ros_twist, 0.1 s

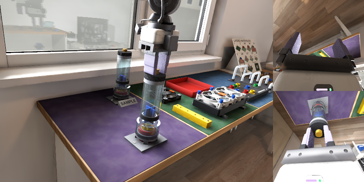R 223 -165 231, 0 0 -100, -73 68 0, 30. L 522 164 284, 0 0 -100, 0 -100 0, 94. Base. Camera 752 -178 360, -93 -6 -36, -10 99 10

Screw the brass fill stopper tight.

right_twist: {linear: {x: 0.000, y: 0.000, z: 0.000}, angular: {x: 0.00, y: 0.00, z: 0.00}}
right_gripper: {position: 0.000}
left_twist: {linear: {x: 0.000, y: 0.000, z: 0.000}, angular: {x: 0.00, y: 0.00, z: 0.00}}
left_gripper: {position: 0.094}
cmd_vel: {linear: {x: 0.000, y: 0.000}, angular: {z: 0.00}}
